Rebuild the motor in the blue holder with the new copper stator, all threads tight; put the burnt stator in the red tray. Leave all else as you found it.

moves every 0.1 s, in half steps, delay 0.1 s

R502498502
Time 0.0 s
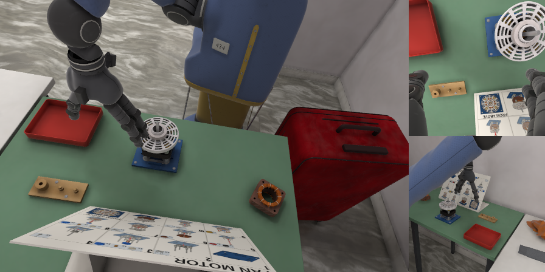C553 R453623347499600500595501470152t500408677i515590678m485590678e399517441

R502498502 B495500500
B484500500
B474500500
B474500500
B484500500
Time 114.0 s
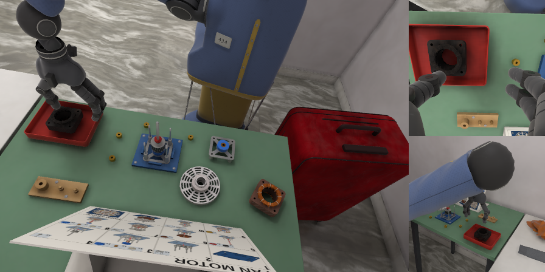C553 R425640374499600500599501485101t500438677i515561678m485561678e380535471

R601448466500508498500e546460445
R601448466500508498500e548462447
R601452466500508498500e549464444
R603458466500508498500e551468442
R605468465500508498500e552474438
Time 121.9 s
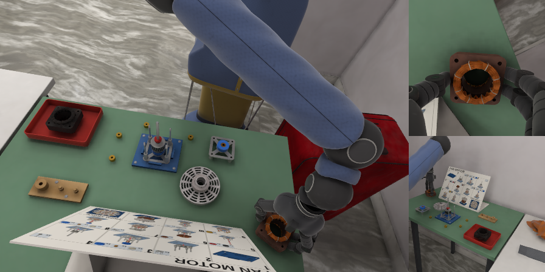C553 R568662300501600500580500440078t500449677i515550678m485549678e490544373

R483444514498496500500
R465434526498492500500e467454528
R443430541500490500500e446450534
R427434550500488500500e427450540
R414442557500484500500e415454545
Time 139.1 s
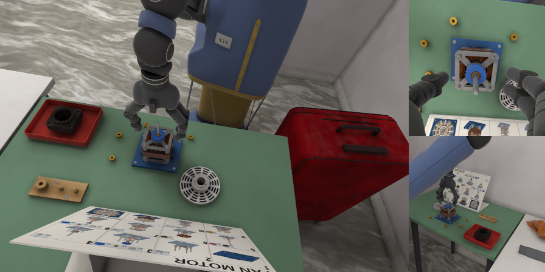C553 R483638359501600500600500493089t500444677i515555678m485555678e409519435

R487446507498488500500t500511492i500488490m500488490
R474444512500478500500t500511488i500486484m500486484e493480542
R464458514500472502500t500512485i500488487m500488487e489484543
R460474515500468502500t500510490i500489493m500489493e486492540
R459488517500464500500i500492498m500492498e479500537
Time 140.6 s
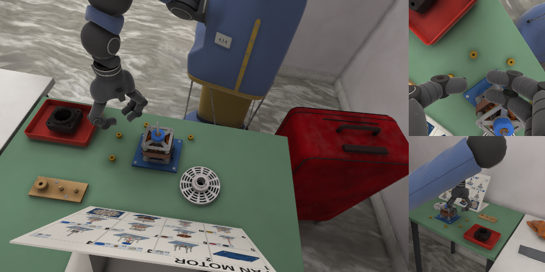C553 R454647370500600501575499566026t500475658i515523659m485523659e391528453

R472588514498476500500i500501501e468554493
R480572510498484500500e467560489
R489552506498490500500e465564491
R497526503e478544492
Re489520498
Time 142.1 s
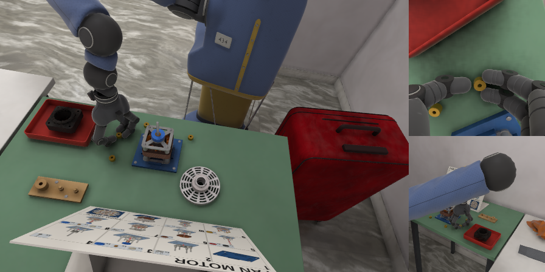C553 R448671372500600500563500578013t500480659i515516660m485516660e381546449

Rt500504500i500495500m500495500
Rt500499500i500499500m500498500
Rt500501499i500499499m500498499
R502496502t500505497i500496498m500496497
R506476501t500507496i500495497m500495497
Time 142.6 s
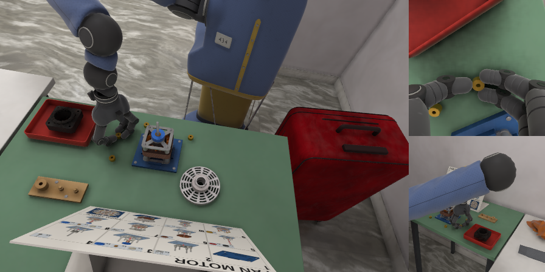C553 R448671372500600500563500578008t500482658i515513660m485512660e381546449

R512450499
R528424496t500507497i500494497m500494497e522460508
R543410493e533448501
R553406491e538446496
R558412492i500493497
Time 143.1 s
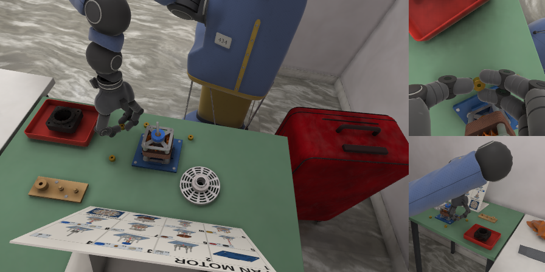C553 R454655371500600499563500578006t500484657i515513660m485512660e385538450

R565430490
R575452488502500500500
R573472486e542474458
R561486489e534482466
R536492496
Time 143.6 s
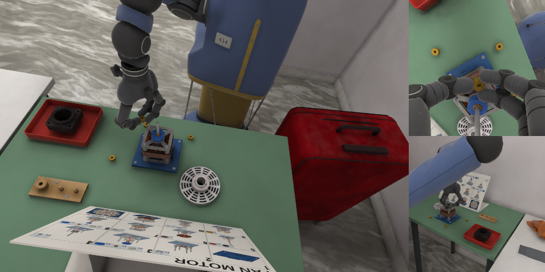C553 R471642367500600500563500577005t500484657i515512660m485512660e396527444

hold
hold
hold
R504512501507500494500
R506524501514500489500
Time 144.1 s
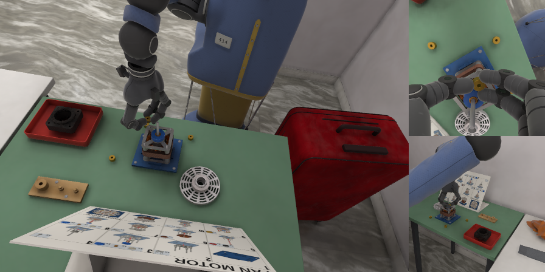C553 R474641367501600500563499577005t500484657i515512660m485512660e399526441

R504528499510500490500
R502520502
R503516503
R505512503
R502506502
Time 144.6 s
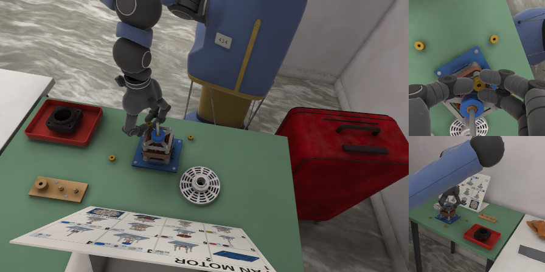C553 R475648367506600506563491577005t500484657i515512660m485512660e396531438

hold
R502500502
hold
Rt500504498i500495497m500496498
Rt500501499i500498499m500498499
Rt500499500i500501500m500501500
Rt500498500i500502500m500502500
Rt500497500i500503500m500504500
Rt500496500i500504500m500504500
Rt500490501i500513500m500513500
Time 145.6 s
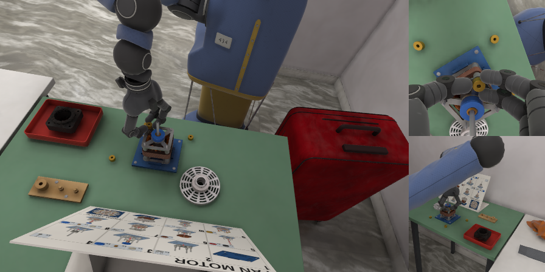C553 R475649367506600506563491577011t500481657i515514659m485515660e396532438

Rt500493501
Ri500508501m500507501
Rt500498501i500502500
hold
hold
R502494502500500502500t500499501
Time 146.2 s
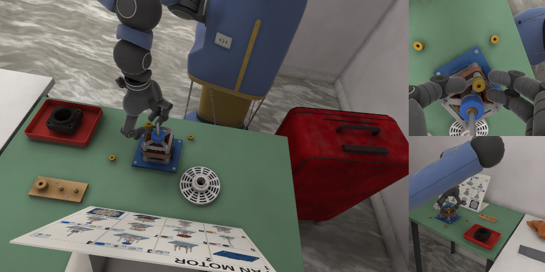C553 R475649367506600506563491577029t500474658i515525660m485525660e396532438

R502482502497500505500
R503468505491502508500i500500501
R497466517491508508500t500501500e502476528
R492474530493516508500
R490496539497522505500
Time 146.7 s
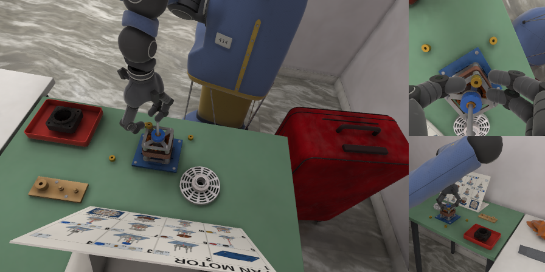C553 R474643369501600501566498575030t500473659i515525660m485525660e397528441

R488518541498524502500
R488544537500522500500
R490562537502518500500e472538502
R490576537502518500500e472544494
R490578537500520500500e470548494
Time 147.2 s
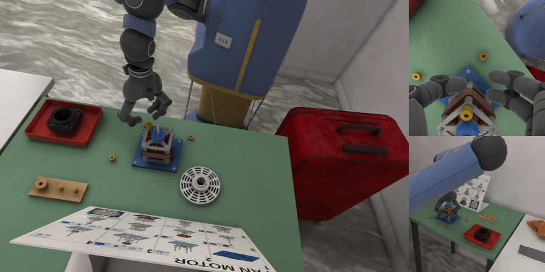C553 R471653379500600500579500561029t500474659i515525660m485525660e391532445

R491568533500518500500e472544496
R495550524500514500500
R499526513
hold
hold
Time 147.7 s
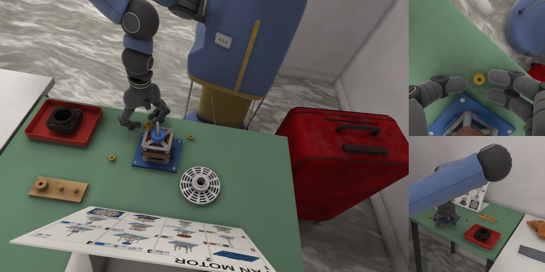C553 R468667385500600500586500551029t500474659i515525660m485525660e386541443

hold
R500510502t500505500i500495500m500494500
R501520504
R501520504i500494500m500494500
R500512502t500503500i500494500m500494500
Ri500494500m500494500
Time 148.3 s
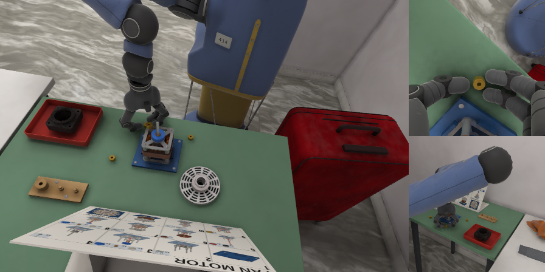C553 R468670386500600501586499551020t500478659i515521660m485520661e386543442

Rt500503500i500495500m500494500
Rt500503500i500495500m500494500
Rt500504500i500495500m500494500
Rt500504500i500495500m500495500
Rt500501499i500499499m500499499
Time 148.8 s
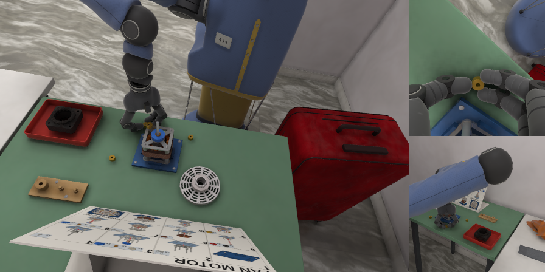C553 R468671386500600500586500551008t500482659i515513660m485511661e386543442

Rt500503497i500497497m500498497
R502496500t500506496i500494496m500496496
R504476499t500507496m500495497
R507450494t500507497i500493497m500495498e506474519
R513424485e517458521
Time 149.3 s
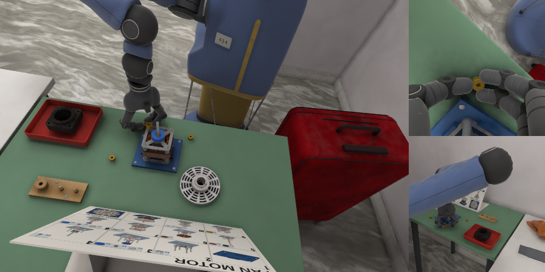C553 R468670385500600501586499551005t500484657i515513660m485510659e386543443

R521406473i500492497e524452515
R525398464e529450510
R526396460e534450507
R529402455e540452498
R534408448e544456486
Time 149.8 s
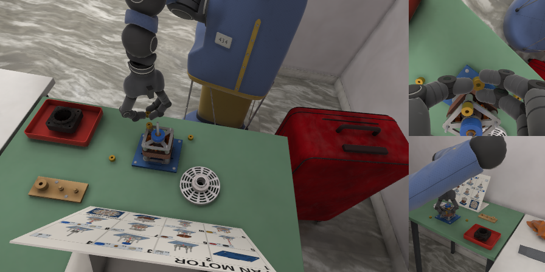C553 R473646378500600500586500551004t500484657i515512660m485509659e393529446

R538422441e548462473
R542440436e551470462
R545464431e553480450
R546482429e549488442
R537496443
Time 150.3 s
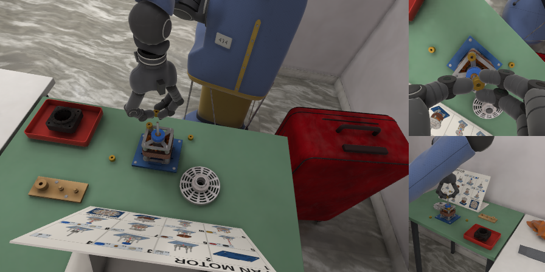C553 R482629362500600501586499551004t500484657i515512660m485509659e407519438

R525506462
R516528480
R512546487
R510558490
R510552490i500492495m500496499e498526472
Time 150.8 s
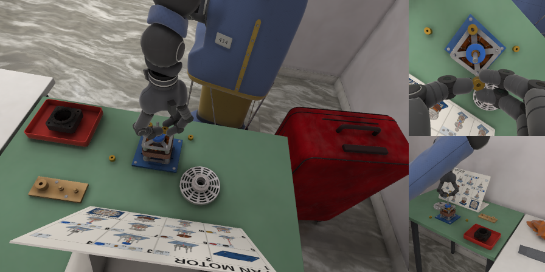C553 R488634352500600501586500551004t500484657i515512660m485509659e413521427

R507532494
hold
hold
hold
R504512501503500495500
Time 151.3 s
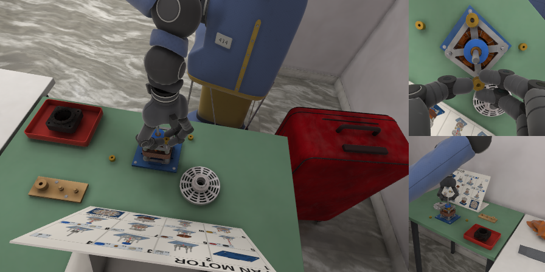C553 R489641350500600500586500551004t500484657i515512660m485509660e413524423

R504526501504500491500
R502528502505500493500
R502518502
R504514501
R504512501
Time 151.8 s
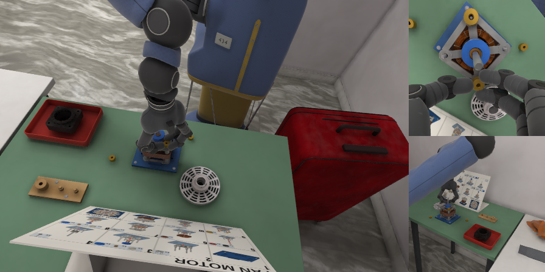C553 R489647350505600503586494551004t500484657i515512660m485509660e410529421

R502506502
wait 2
Rt500503499i500496498m500498499
Rt500501500i500499500m500499500
Rt500498500i500501500m500502500
Rt500497500i500503500m500503500
Rt500496500i500504500m500504500
Rt500492501i500509500m500512500
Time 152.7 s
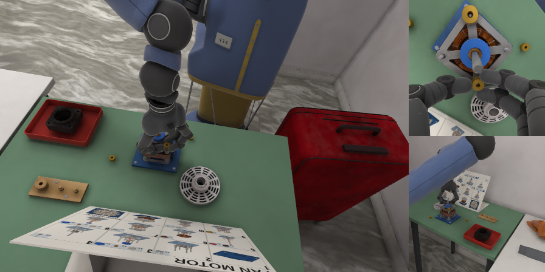C553 R489648350504600503586495551008t500482658i515514660m485510660e410530421

Rt500492501i500512500m500517500
R502498502t500495500i500508500m500513500
Rt500498501m500505500
Rt500500501
hold
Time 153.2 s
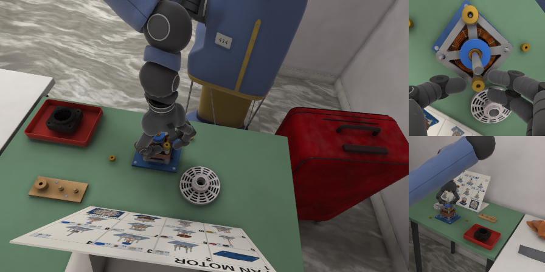C553 R489649350504600503586495551030t500473658i515525660m485526660e410530421

hold
R502486502498502502500
R505466503497502505500t500500499
R508442510495508507500t500500499e517464521
R514424519497520507500e516456529
R518424525499530504500e513462530
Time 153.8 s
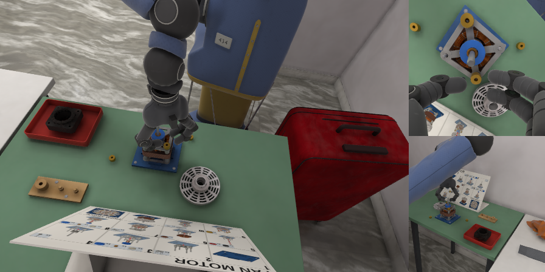C553 R490640351501600501588499547029t500474658i515525660m485526660e411526423

R518440527500534502500
R518462527500534500500
R520476526502534500500
R520488528502536502500
R520494528502536502500
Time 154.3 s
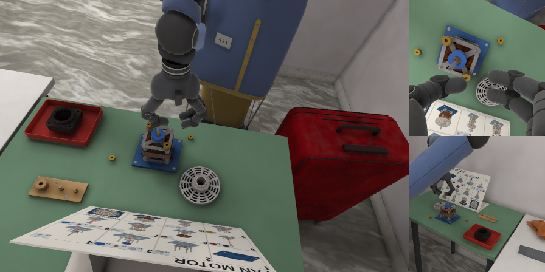C553 R494629358500600500598500518029t500474658i515525660m485526660e413520429

R521502530500536500500e494504501
R520508528500536500500e492506500
R520518528500536500500e492512493
R520530528502536500500e491522486
R520542528502534500500e488526480
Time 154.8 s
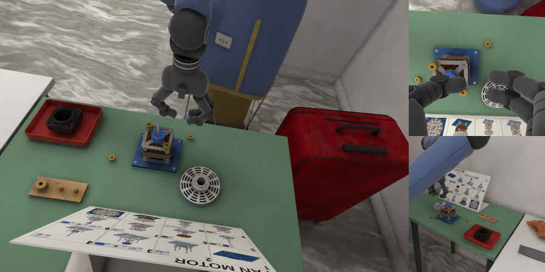C553 R499632365499600499599500484029t500474658i515525660m485526660e413520428

R520552528502534500500e489530476
R520564528500536500500e489536470
R520576528500536500500e490544461
R520586528500534498500e493550457
R518594529500532498500e494554454
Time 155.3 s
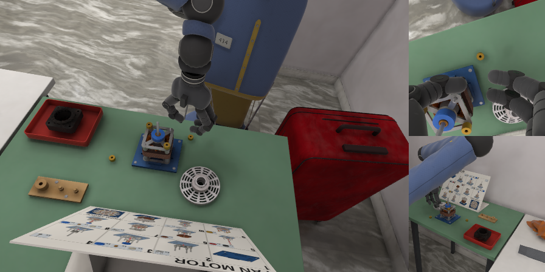C553 R504649372499600500589501454029t500474658i515525660m485526660e412528421

R516588525500528500500
R512568520500524500500
R509542512500516500500
R506518507
hold
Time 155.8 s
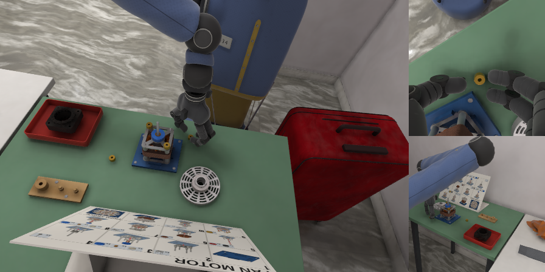C553 R507667377499600500577501436029t500474658i515525660m485526660e413539410

hold
hold
R502508500t500505500i500495500m500495500
R502518498500500498500
R502520500i500495500
R500512500t500503500i500495500m500495500
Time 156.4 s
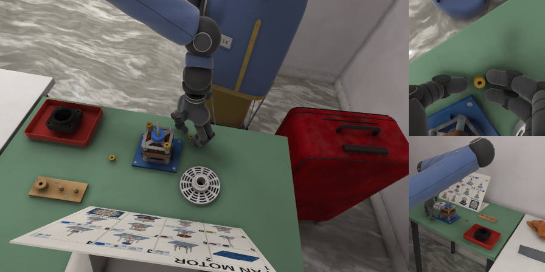C553 R507669377500600500577500436022t500477658i515522660m485522660e412541408

R502504502i500495500
Rt500503500i500495500m500495500
Rt500503500i500495500m500495500
Rt500504500i500495500m500495500
Rt500504500i500495500m500495500
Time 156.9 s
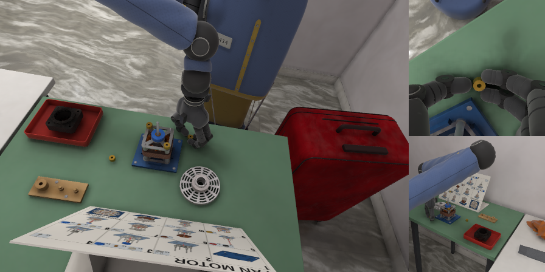C553 R507671377501600500577500436012t500481658i515515660m485516660e412543407

Rt500499500i500498500m500500501
Rt500501499i500498499m500498499
R502496502t500504497i500497497m500496497e501494504
R500480500t500506496i500496497m500495497
R498456498t500504498i500497498m500497498
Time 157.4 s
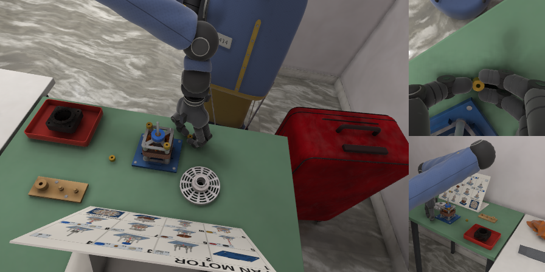C553 R507671377501600500577500436007t500483658i515511660m485513660e412542408

R486432493t500505499i500497499m500495498
R477414487e483460555
R470408482t500505498i500496499
R467412480t500505497i500495498m500494497
R462428475t500506497m500493496
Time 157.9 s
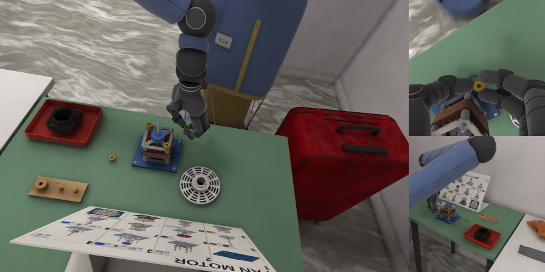C553 R502654374501600500577499436006t500484658i515511660m485513660e408533419

R457444472e484482540
R457466470t500507497i500494498m500492496
R462482475
R477494487
hold
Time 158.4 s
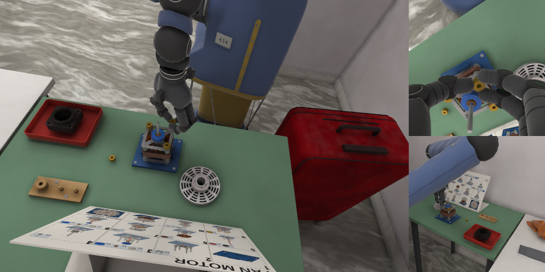C553 R491641367501600500577499436005t500484658i515510660m485513660e404529429

hold
hold
hold
R504512501489500498500
R507522503483500496500
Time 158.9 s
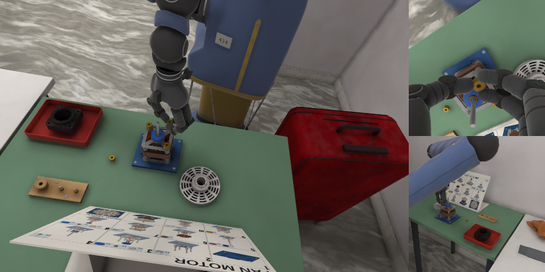C553 R490641367501600500577500436005t500484658i515510660m485513660e403529429

R505524503485500495500
R504520501
R504518501
R504514501
R502508502
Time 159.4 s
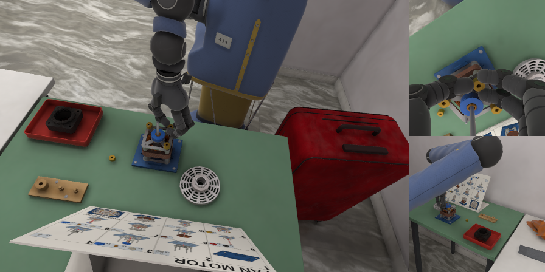C553 R491647367503600491577492437005t500484658i515510660m485513660e399534430

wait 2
Rt500503499i500498499m500496498
Rt500500501i500499500m500499500
Rt500498500i500501500m500502500
Rt500497500i500503500m500503500
Rt500496500i500504500m500504500
Rt500492501i500512500m500508500
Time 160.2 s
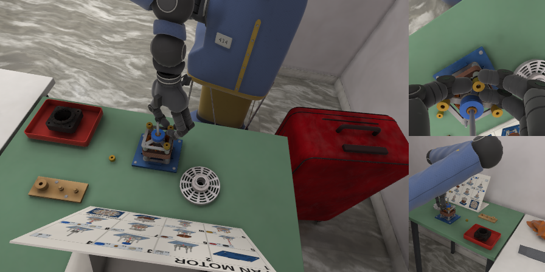C553 R491648367503600491577492437009t500482658i515511660m485515660e399535430

Rt500491500i500516500m500510500
Rt500492502i500513500
Rt500494501i500505500m500504500
Rt500496501
Rt500497500
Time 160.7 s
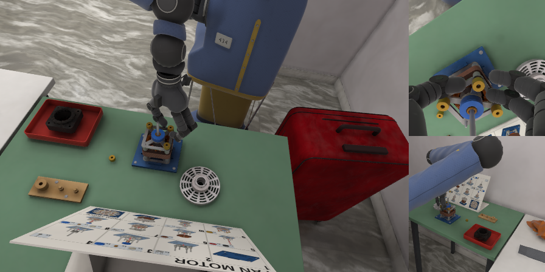C553 R491648367503600491577492437031t500472659i515526660m485525660e399535429

Ri500499500
R502486500504500501500e507490503
R502466500511500504500
R497442497513500505500t500502500
R489424494511502504500t500503500
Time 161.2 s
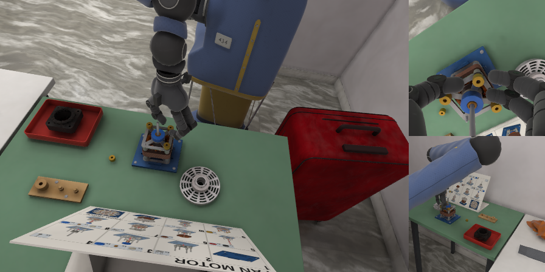C553 R490644367502600496577496436033t500470659i515525660m485525660e401532429

R476420491507506503500t500503500e516452537
R463432488502510502500e517442552
R449454482500512502500e504462546
R434476477500516502500e484496532
R429494474500518502500e476514520
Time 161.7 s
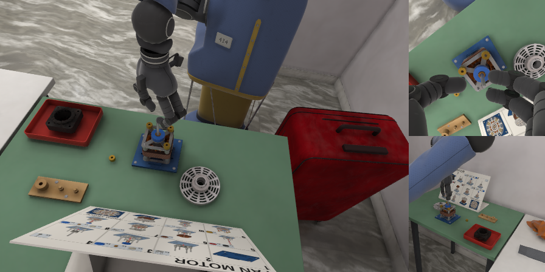C553 R481628363501600500572499430030t500473659i515525660m485525660e404520439

R436502477500516502500e476518513
R447514481500514502500e477520507
R455528483498512502500e478526501
R453550483498510502500e472534496
R447566483498512500500e469546490
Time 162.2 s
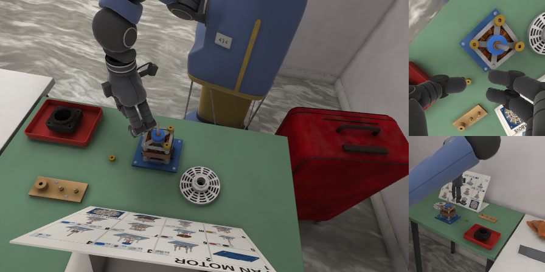C553 R465633357500600500562500422030t500473659i515525660m485525660e399525442

R445578481500514500500e467550489
R451588482498512500500e468554484
R460592484498510502500e471556480
R465590489498510502500e473556481
R472580492498508500500e472558484
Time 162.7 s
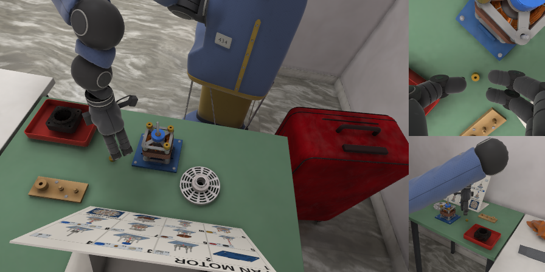C553 R451655353500600501553501415029t500473659i515525660m485525660e391537439

R482560494e473554487
R491536498498502500500e482538492
R498514500
hold
hold
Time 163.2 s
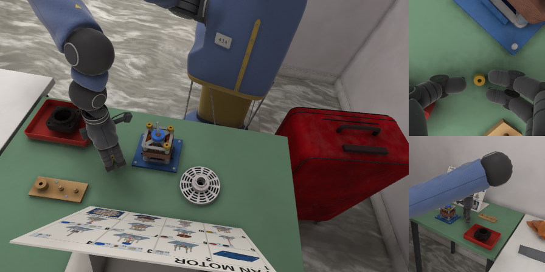C553 R447667352500600500551500414029t500473659i515525660m485525660e387547436

hold
R502508502t500504500i500496500m500496500
R502518502i500495500m500495500
R502520502t500504500i500495500m500495500
R502512502t500503500i500495500m500495500
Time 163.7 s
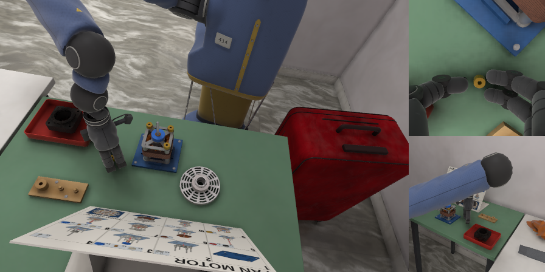C553 R447670352500600500551500414023t500476659i515522660m485521660e386548435

R502504502t500503500i500495500m500495500
Rt500503500i500495500m500495500
Rt500503500i500495500m500495500
Rt500504500i500495500m500495500
Rt500504500i500495500m500495500
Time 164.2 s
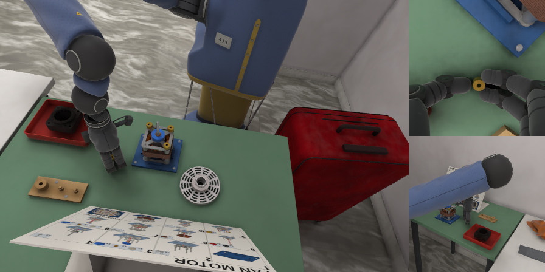C553 R447671352500600500551500414011t500481658i515515660m485514660e386549434

Rt500501500i500495500m500495500
Rt500501499i500499499m500499499
R502496502t500504498i500497498m500498498
R504476501t500507496i500496497m500496497
R511450502t500507496i500495497m500495497
R527424502t500507497i500493497m500493497e518462508
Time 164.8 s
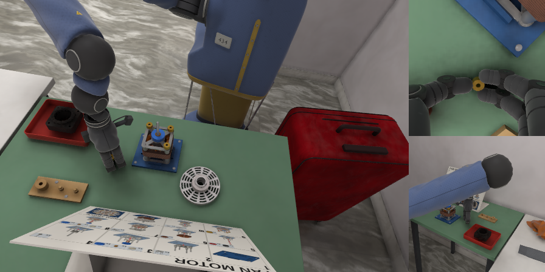C553 R447670352500600500551500414007t500483658i515512660m485512660e386549435

R544410503e528450504
R554402503e531448502
R556410504i500493496e530456498
R564432505e534464487
R575454504e536474476
